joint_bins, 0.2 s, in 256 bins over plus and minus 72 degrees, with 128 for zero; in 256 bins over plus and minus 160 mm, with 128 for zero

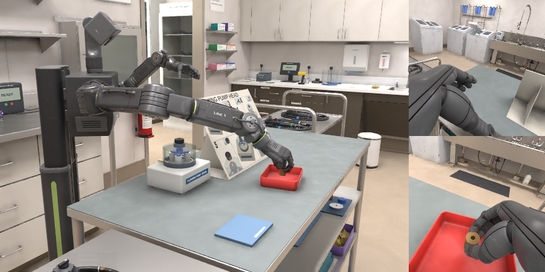R joints 99 50 -119 64 80 -32 77, 704 -396 953, 30 35 -89, 77 -64 0, 15, tips 12 25 104, 20 53 105, 5 52 106, -8 36 47, -18 35 43. L joints 8 75 28 122 95 -62 59, 456 301 1200, 26 -75 -61, -96 -23 -14, 81, tips 13 10 103, 18 -89 104, 3 -89 105, -11 -90 102, -24 -88 86. Torso joints 703. Base. Camera 284 -1530 1345, 13 96 -24, 99 -13 1

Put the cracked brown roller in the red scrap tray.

126 127 128 127 127 130 129 2 128 126 129 129 129 128 128 128 128 128 128 128 128 128 128 128 128 128 128 128 128 128 255 128 128 128 128 128 128 128 128 128 128 128 128 128 128 128 128 128 128 128
